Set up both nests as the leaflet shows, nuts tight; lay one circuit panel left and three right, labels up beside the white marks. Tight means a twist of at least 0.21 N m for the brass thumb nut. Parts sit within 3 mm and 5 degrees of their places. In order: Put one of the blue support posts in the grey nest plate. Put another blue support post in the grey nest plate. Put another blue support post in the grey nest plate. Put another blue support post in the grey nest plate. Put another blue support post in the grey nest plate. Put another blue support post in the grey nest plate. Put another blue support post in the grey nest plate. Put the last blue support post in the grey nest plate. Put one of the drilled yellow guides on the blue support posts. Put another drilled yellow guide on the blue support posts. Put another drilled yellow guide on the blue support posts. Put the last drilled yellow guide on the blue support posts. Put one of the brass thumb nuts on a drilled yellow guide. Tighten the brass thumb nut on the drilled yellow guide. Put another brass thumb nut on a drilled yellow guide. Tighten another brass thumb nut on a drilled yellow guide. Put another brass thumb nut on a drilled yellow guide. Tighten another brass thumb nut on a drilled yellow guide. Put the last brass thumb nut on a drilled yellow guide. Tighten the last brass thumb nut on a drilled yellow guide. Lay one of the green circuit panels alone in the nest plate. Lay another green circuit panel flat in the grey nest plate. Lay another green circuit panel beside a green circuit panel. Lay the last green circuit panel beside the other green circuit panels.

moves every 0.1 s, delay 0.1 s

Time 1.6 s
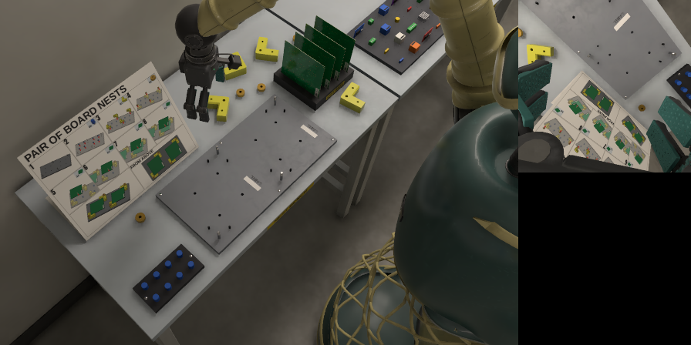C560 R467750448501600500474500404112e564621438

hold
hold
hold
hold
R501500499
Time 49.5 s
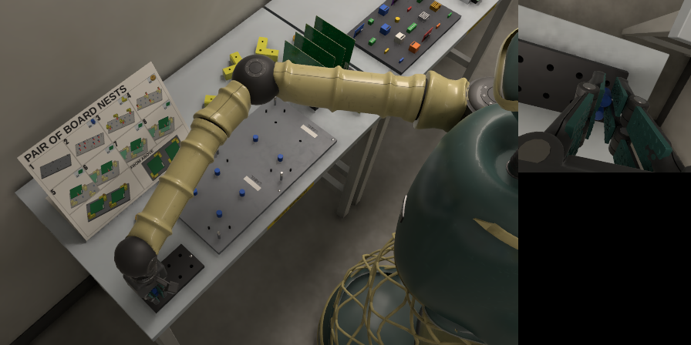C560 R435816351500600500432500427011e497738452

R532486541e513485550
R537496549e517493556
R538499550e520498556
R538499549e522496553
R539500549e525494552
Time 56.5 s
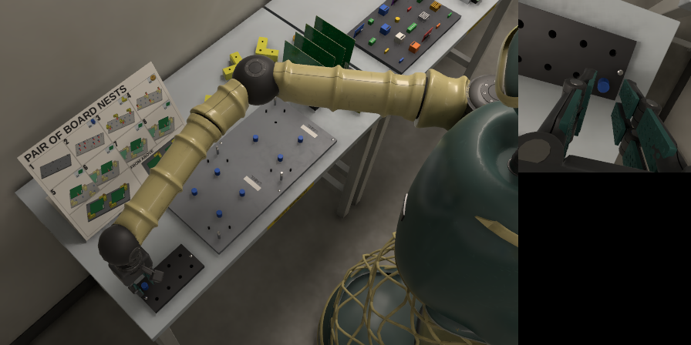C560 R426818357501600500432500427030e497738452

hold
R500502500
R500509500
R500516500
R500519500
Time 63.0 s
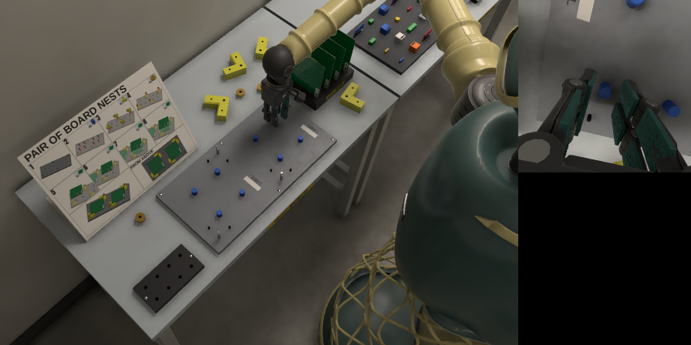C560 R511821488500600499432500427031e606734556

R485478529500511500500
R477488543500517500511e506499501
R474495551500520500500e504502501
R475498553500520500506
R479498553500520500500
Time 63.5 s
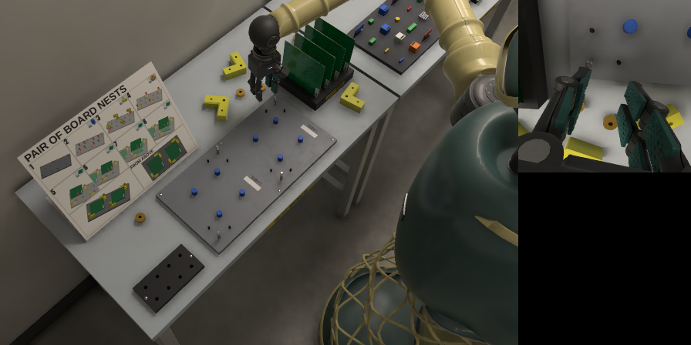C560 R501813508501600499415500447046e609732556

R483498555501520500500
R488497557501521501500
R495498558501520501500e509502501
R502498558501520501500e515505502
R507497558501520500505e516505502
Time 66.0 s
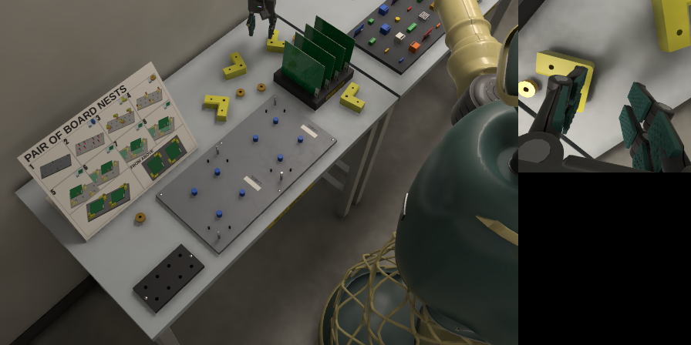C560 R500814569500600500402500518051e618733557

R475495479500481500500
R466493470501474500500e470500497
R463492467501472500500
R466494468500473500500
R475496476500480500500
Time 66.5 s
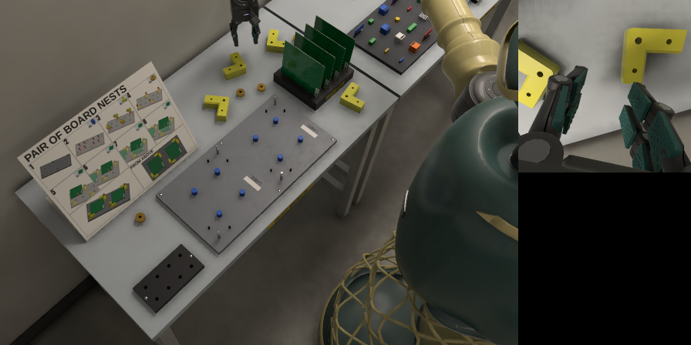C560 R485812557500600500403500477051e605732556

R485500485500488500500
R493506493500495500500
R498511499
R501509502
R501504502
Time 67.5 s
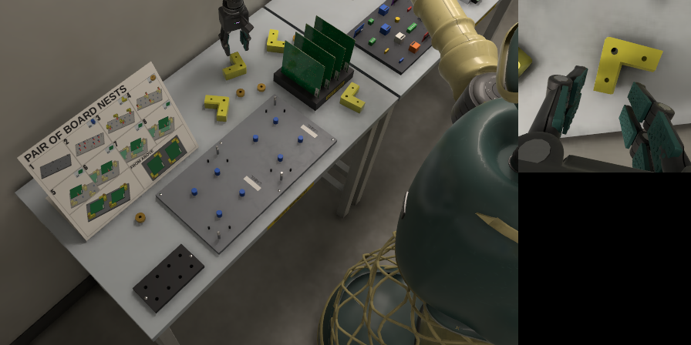C560 R479815552500600500407500462051e597732554

R500514497500497500500
R500523498500497500500
R500528499500497500500e496511500
R500524498
R500516498500499500471
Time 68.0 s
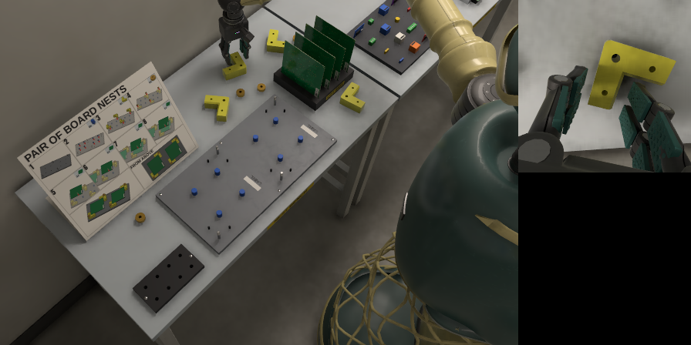C560 R479826551501600500409500458051e595735554

R500507498
hold
hold
R500499500
R500491499
R500480498
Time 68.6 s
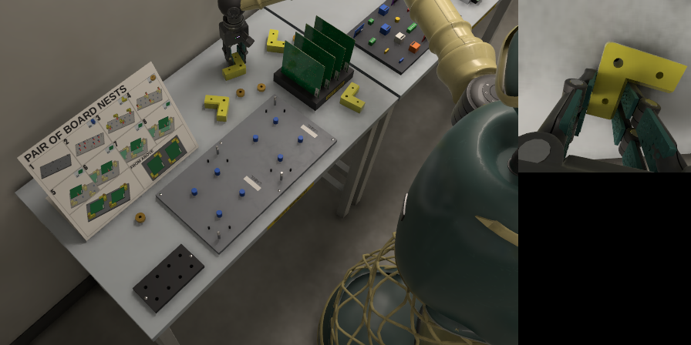C560 R479828551500600500410500457030e594736554

R500466495
R499457490500498500500e505488501
R496465476500488500500e501493500
R493479461500477499500
R490492448500469499500
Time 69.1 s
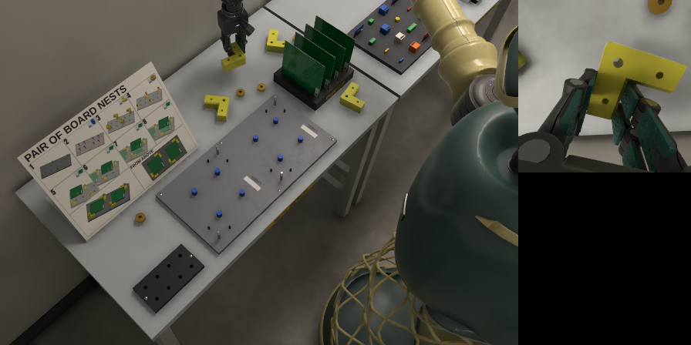C560 R478812546500600500413499450030e596732554

R489497440500466500500e481497495
R489499437500465500500e476499493
R489499436500465500500e474500492
R488499436500465500500e471498490
R488499436499465500500e468496488
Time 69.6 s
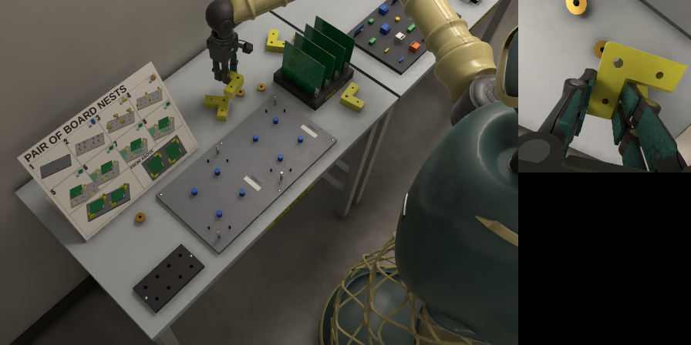C560 R473810515500600500458501409030e585730551

R489499436499464500500e466498486
R490499437500465500500e464500484
R490500437500465500500e464500483
R489500436500465500500e460499479
R489500439500464500500e461501478
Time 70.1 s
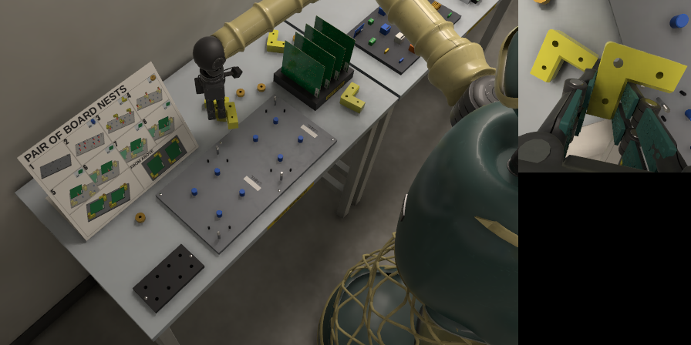C560 R466810481500600500524500403030e566729543

R490500443500464500500e463500477
R493500455499471500500e473499482
R496500469499481500500e482500487
R497501480499491500500e486502490
R498503486e489502492
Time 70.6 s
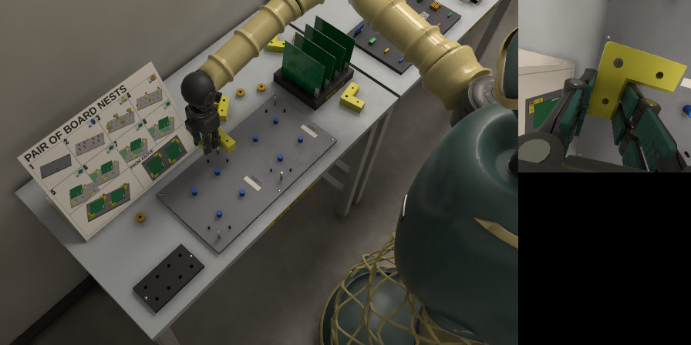C560 R462811455500600500572500430030e550728533

R499503492500500500500e495500496
R500501497e500502500
hold
hold
hold
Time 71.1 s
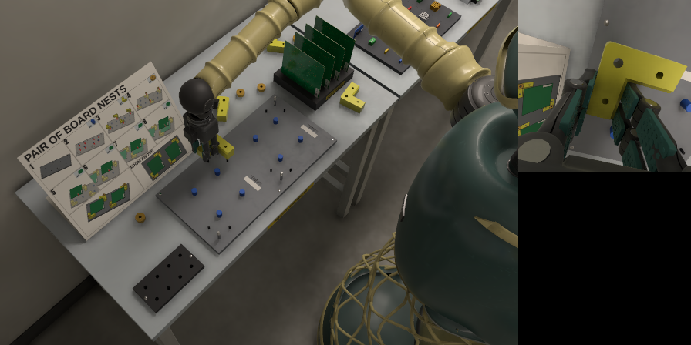C560 R461811451500600500573500432030e547729532

hold
R500500500
R501500501
hold
hold
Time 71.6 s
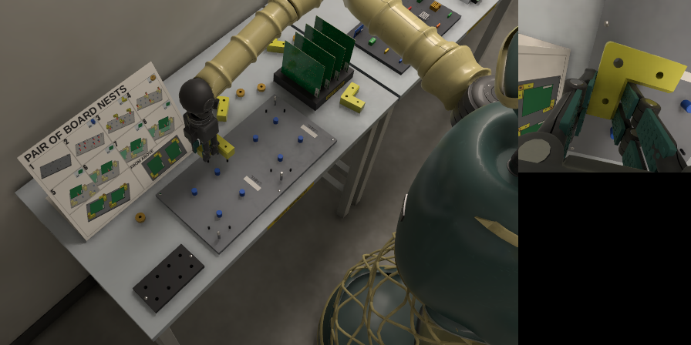C560 R461812451500600500573500432030e547729532

hold
R500502500
R500505500
R500508500
R500508499
R500509499
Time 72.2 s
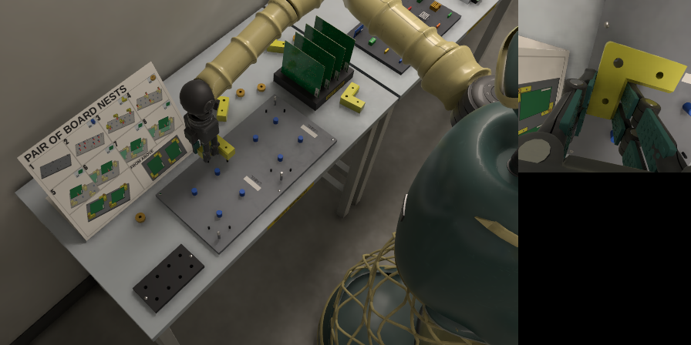C560 R461814451500600500573500432030e547730532

R500510499
R500512500
R500514500
R500514500
R500511499e499510500
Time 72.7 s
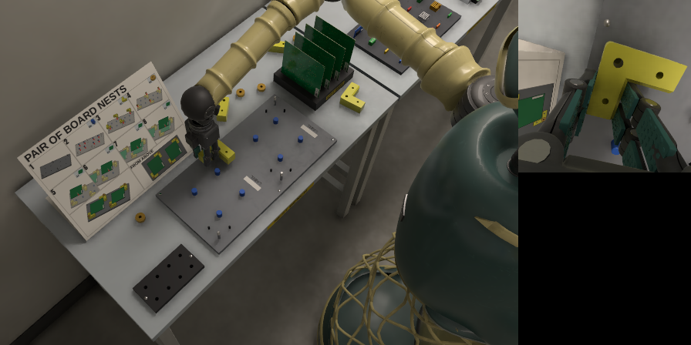C560 R461820451501600500573500432030e546732531

R500509499
R500508500
R500505500
hold
hold
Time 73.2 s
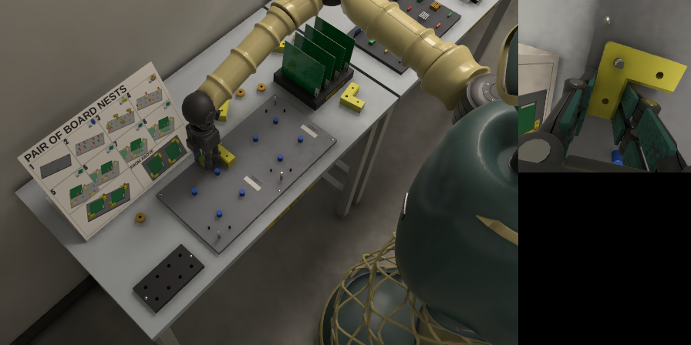C560 R461825451500600500573500432030e546735531

R500500500
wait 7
R500500500500500500514
R500500500500500500510
hold
R500499499
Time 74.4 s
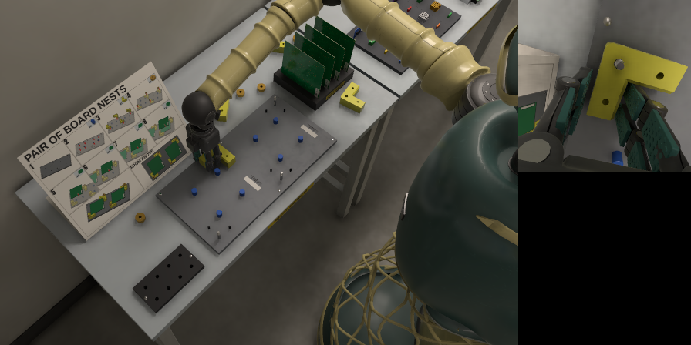C560 R461825452501600500573499432040e546735531

R500497499
R500491499
R500483501500501500500
R500473506500503500504e507488505
R500469515500506500506e511489508
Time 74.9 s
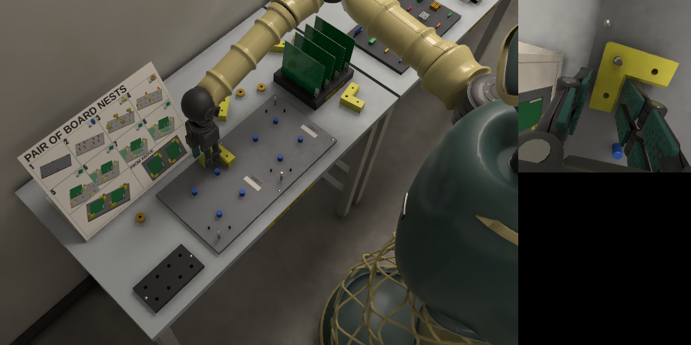C560 R461820452500600500572500431040e546733531

R500477533500515500500e520491514
R499490549500524500504e525496517
R499498558500529500500e528501518
R498497560500530500500e528498517
R500499559500529500500e526501515
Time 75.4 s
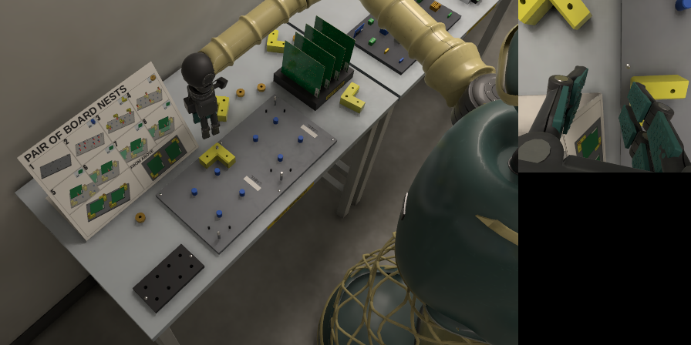C560 R461811475500600500542500409050e558729539

R499498558500528500500e526500514
R499499555501528500500e521502511
R499500548501526500500
R499502537501519500500
R500504523500510500500
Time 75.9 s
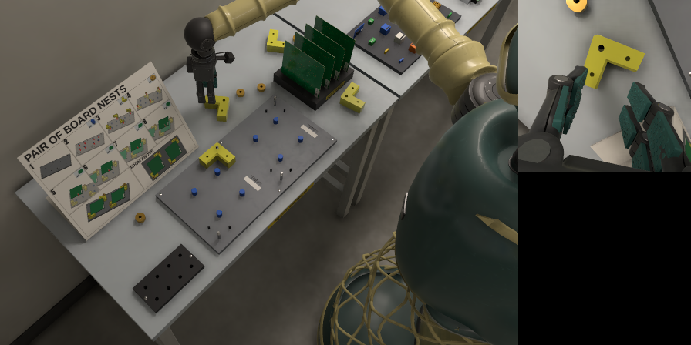C560 R460811504500600500492500400050e570730545

R500507512
R500509504501501500500
hold
R500501499
hold
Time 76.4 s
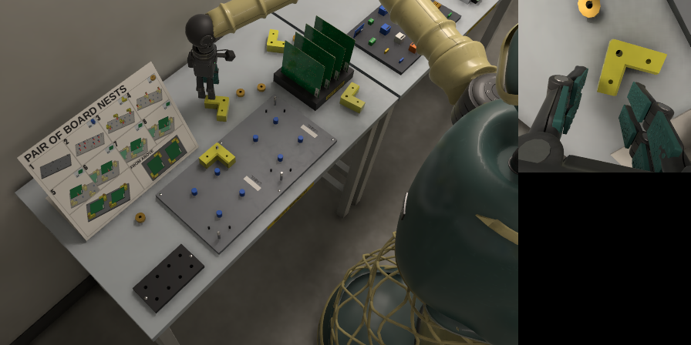C560 R460815509500600500486500401050e572730546

hold
R500506497500499500500
R501514495500498500500
R501523495500498500500e497512499
R501528496500498500500e496514499
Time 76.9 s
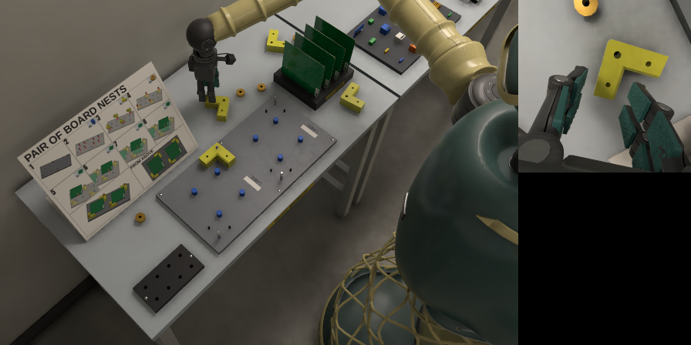C560 R461819507500600500488500401050e571731546

R501525497e496512498
R500517498500500500471
R500509499
hold
hold
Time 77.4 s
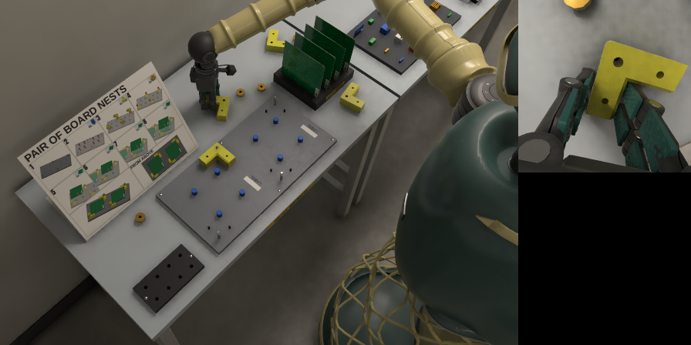C560 R461829507501600500489500401030e569736545

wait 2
R500498499
R500492499
R501483499
R502470499
R504461498500499500500e509487504
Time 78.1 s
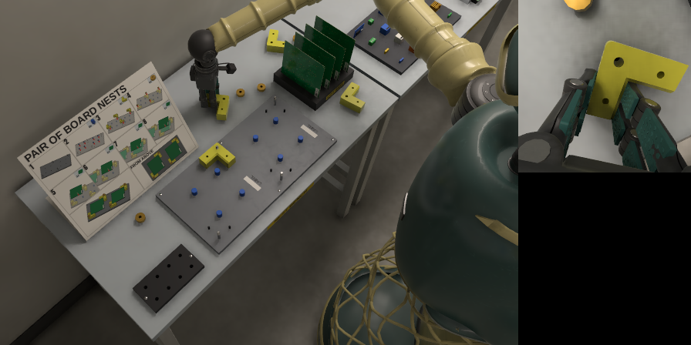C560 R461825507500600500489500401030e570735545

R509466497500496500500e512491505
R517478496500491499500
R529488494500481499500
R541492491500472499500
R551497488499468500500e540501514
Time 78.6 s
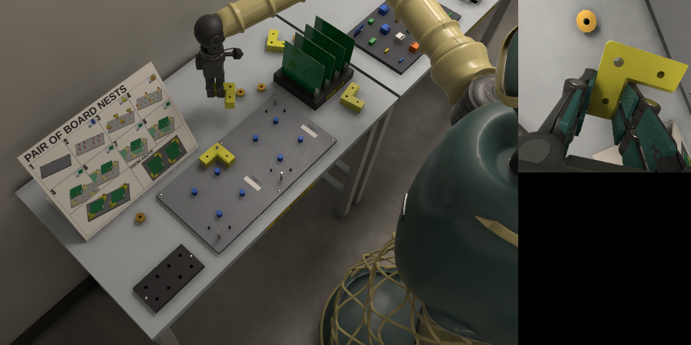C560 R468811505500600500505500400030e578729549

R555499487499466499500e543506514
R554501488500466499500
R549501489500467499500
R536501491500475499500
R523500494500483499500
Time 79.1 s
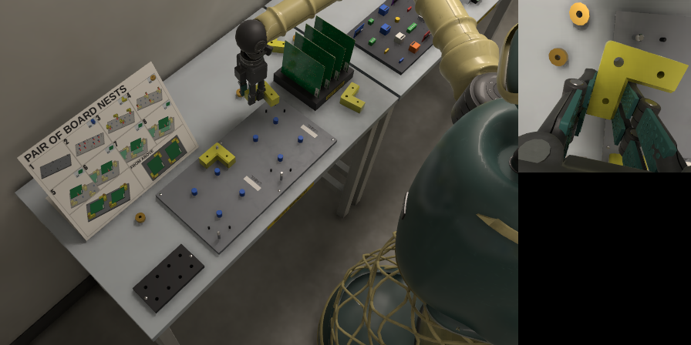C560 R496810498500600500562500421030e600730555

R514502496500491499500
R509504497
R505502498
R502500499
hold
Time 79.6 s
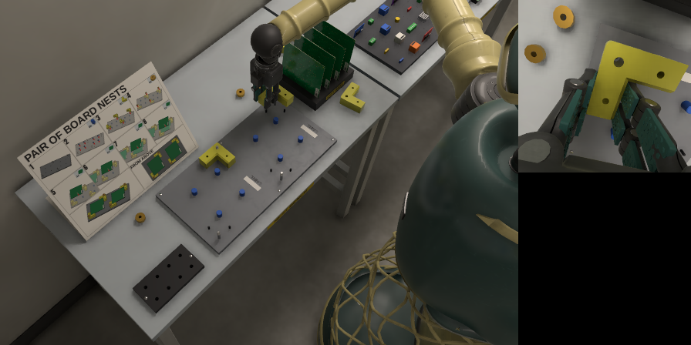C560 R504812497500600500573500432030e606730556

hold
R500503499e500506500
R499506499e499509500
R499508499500501500500e499505500
R499507499
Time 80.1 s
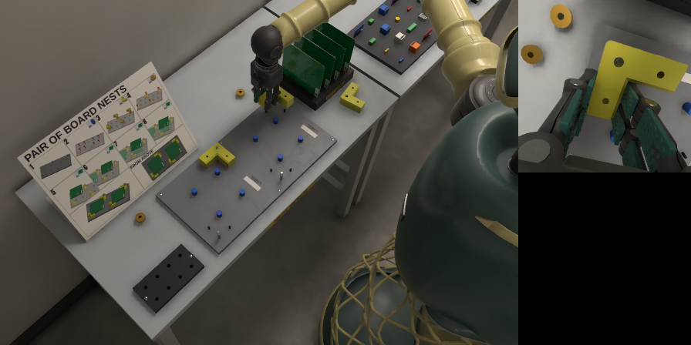C560 R504813497500600500573500432030e606732556

R500508499
R500509499
R500513499
R500515499
R500514499
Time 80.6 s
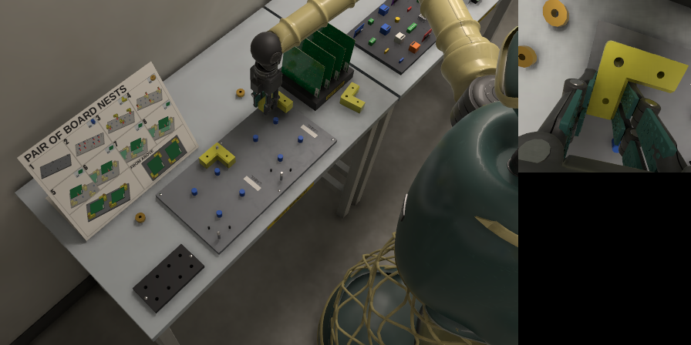C560 R504819496500600500573500431030e605733556

R500511499
R500510500
R500509500
R500505499
hold
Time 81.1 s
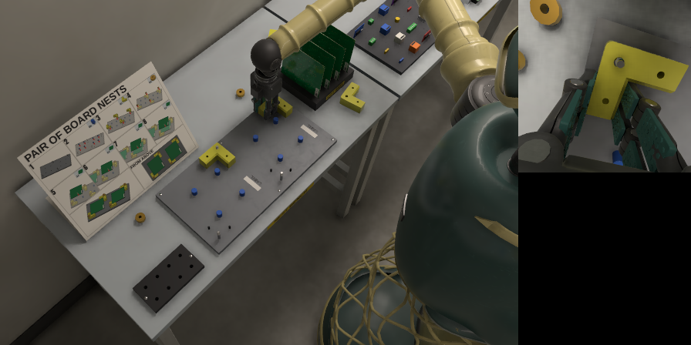C560 R504825496500600500573500431030e603734556

hold
R500500500
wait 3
R500500499500500500514
R500500499500500500510
hold
hold
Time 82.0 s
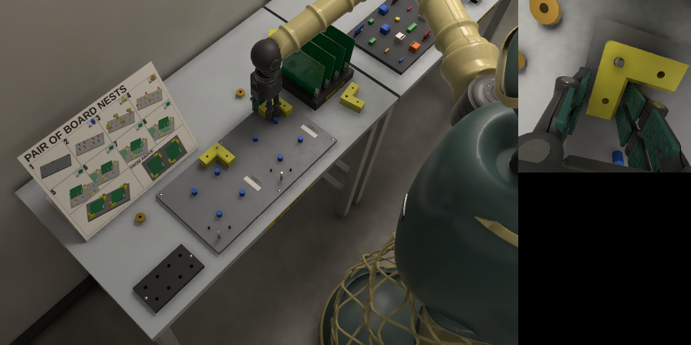C560 R504825496500600500573499431040e603734556

R500497500
R500493500
R500486499
R500476499
R500472499
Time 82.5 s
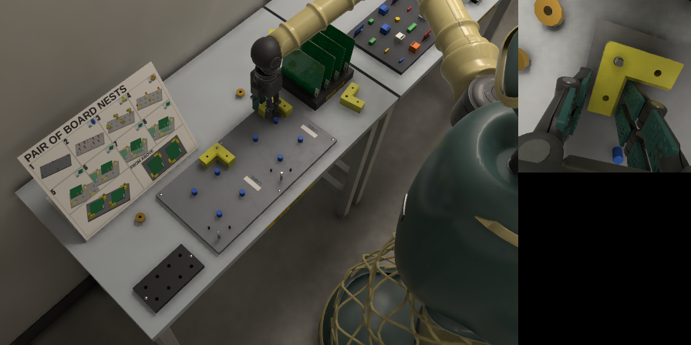C560 R504822496500600500573500431040e604733556

R500477499
R500486499
hold
R500498499
hold
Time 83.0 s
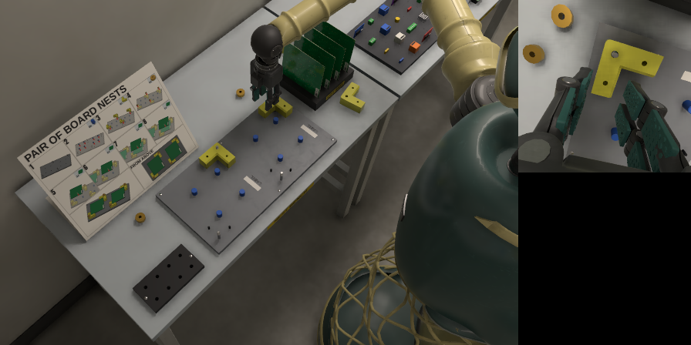C560 R504812496500600500573500431040e606730556

hold
R498500499
R496500498500499500500 B499500497
R494500497 B497500492
R492499496500499500500 B496500489
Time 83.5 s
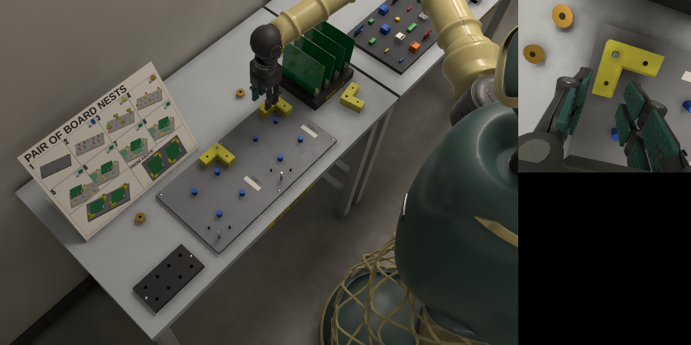C560 R504812497501600500573499431040e606730556

R489499494500499500500e487502498 B494500487
R484500491500498500500 B493500484
R481500489500497500500 B493500483
R479499488500497500500 B493500481
R478499487500497500500 B492500480
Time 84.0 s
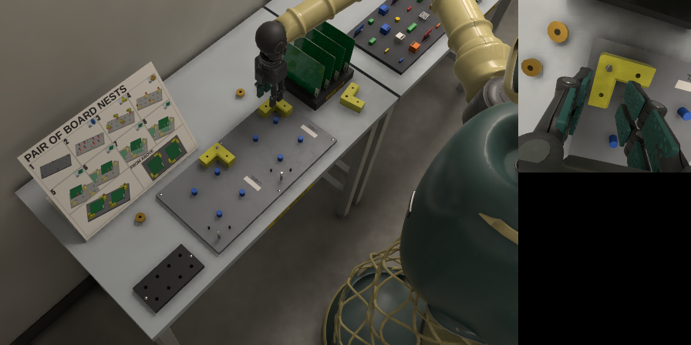C560 R507812500501600499571499430040e611730555

R479499487500497501500 B493500482
R479499487500496501500e476501495 B494500484
R479500487500496500500 B495500485
R484500488500497500500 B496500489
R488500490 B497500493
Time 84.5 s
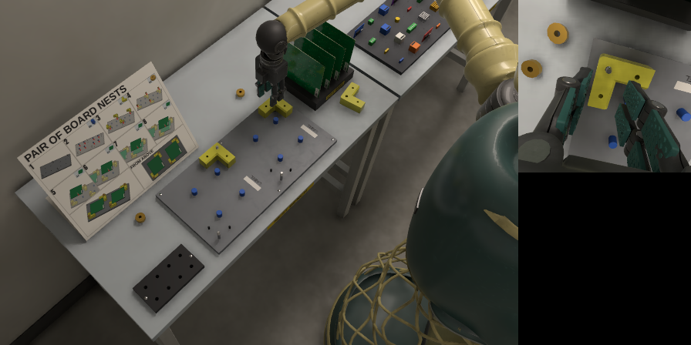C560 R507812500501600499571499430040e613729552

R490499491500498501500
R492499492
R494500494500499500500
R497500496
R499499498
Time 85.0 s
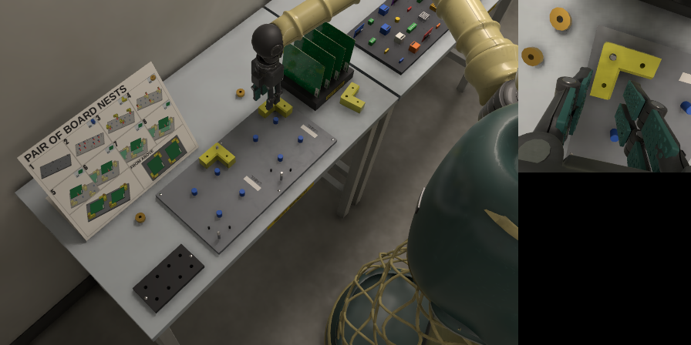C560 R504812497500600499572499431040e609728551

hold
R499500499
hold
hold
R500499499
R503499499500501500505
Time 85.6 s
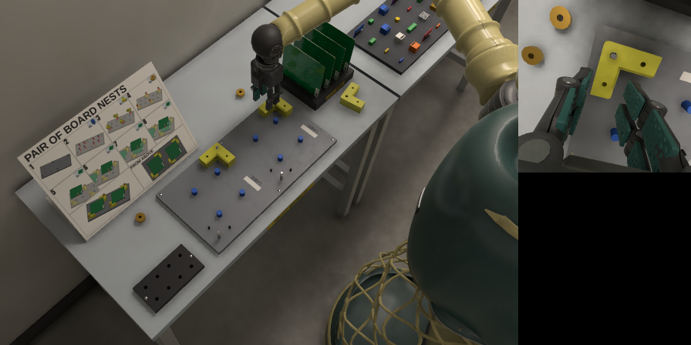C560 R504812497500600499572499431040e609728551

R511500497500506500500
R523500493500512500500
R539499488500521500500e528501506
R552498486500528500504e541503508
R560499487500532500500e548506507
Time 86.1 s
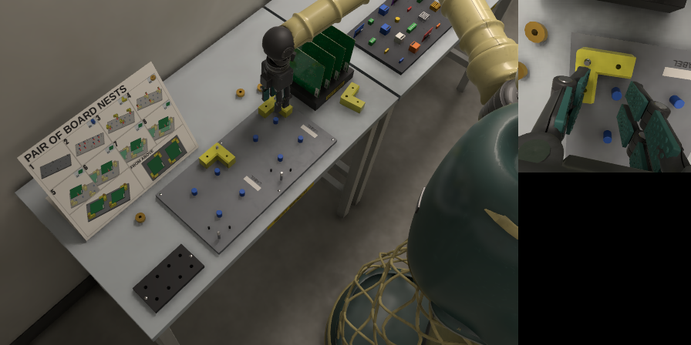C560 R514812494500600499558499419045e616728552

R563499491500535500500e553507505
R564499499500536499500e562508504
R564499507499536499500e569509500
R562499517499535499500e576509496
R558498524500535499504
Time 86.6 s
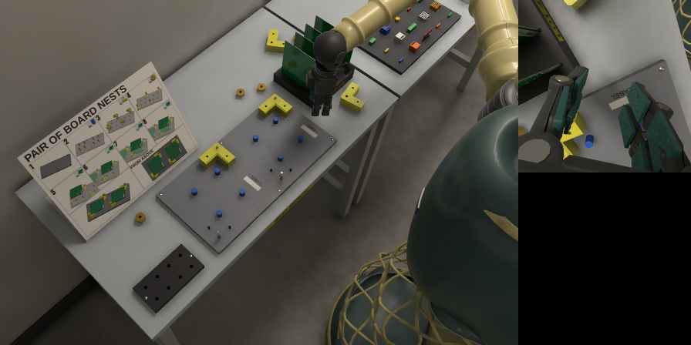C560 R547812491499600500499500400049e648732554

R552499526500536499500
R543501524500532499500
R533503519500520499497
R523505513500509499500
R512508507
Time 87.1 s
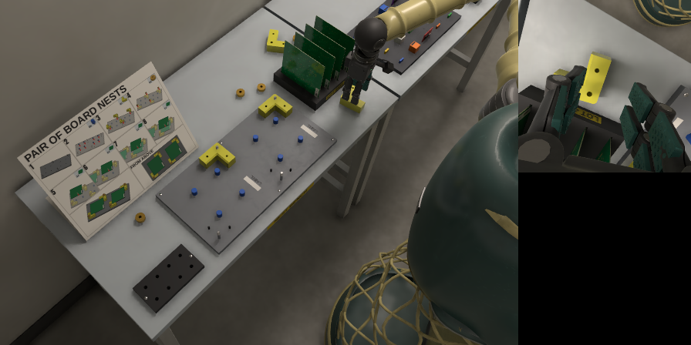C560 R572811503499600500445499416050e683737547

R505509503
R501506501
hold
hold
R500505497
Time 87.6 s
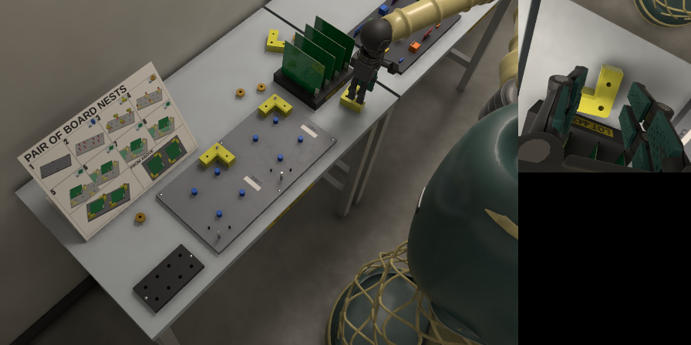C560 R576815505500600500443500418050e688738545

R500513495
R500522495500499500500
R500527497
R500524498499499500500
R500516499499500500471
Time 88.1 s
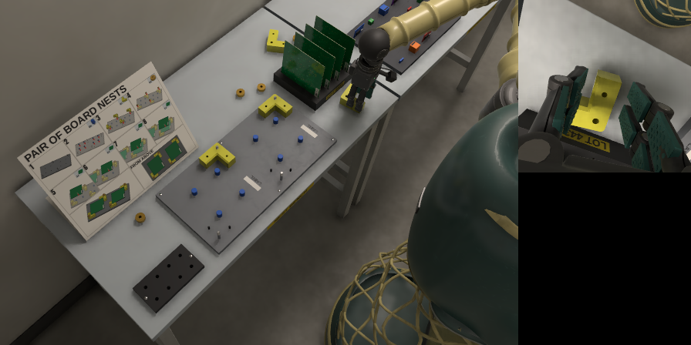C560 R576823503500600500444500417050e685738546

R500508499500500500500
hold
hold
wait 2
R500498500
R500490500
